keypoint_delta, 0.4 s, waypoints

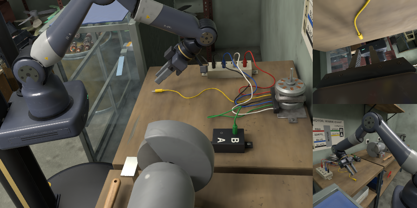R -81 582 981, -75 66 7, -9 0 -100, 28. Camera 647, -9 57 81, 99 15 0

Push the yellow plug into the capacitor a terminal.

R498552505499497500499497500
